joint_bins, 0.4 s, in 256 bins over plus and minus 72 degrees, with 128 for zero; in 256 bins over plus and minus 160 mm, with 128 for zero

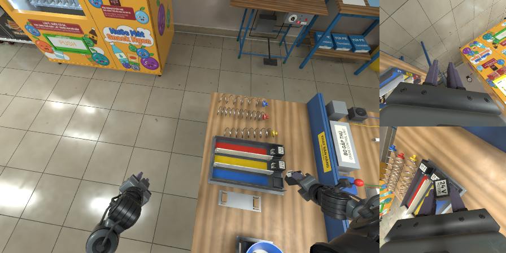R joints -8 92 -95 127 51 -43 -38, 113 -489 172, 39 -31 -87, -92 -17 -35, 35. L joints -1 24 -35 119 -24 -67 -11, 418 66 220, 52 -25 -82, 85 25 46, 24. Torso joints 666. Base. Camera 215 -30 939, 39 -22 -90, -49 -87 0

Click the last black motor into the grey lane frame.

126 112 128 121 150 124 57 60 128 128 128 128 128 128 128 65 128 128 128 128
